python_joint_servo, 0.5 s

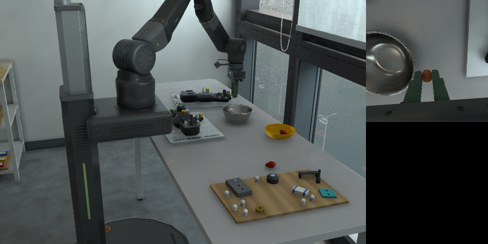R joints -32 60 76 0 44 40, 570 246 99, 0 0 -100, 13 99 0, 17. Torso joints 525. Base. Camera -165 -1411 637, 26 90 -35, 96 -28 0
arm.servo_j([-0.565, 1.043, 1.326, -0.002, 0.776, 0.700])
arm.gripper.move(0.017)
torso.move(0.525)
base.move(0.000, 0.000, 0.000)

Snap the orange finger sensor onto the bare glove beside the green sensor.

arm.servo_j([-0.721, 1.193, 1.001, 0.003, 0.945, 0.853])
arm.gripper.move(0.000)
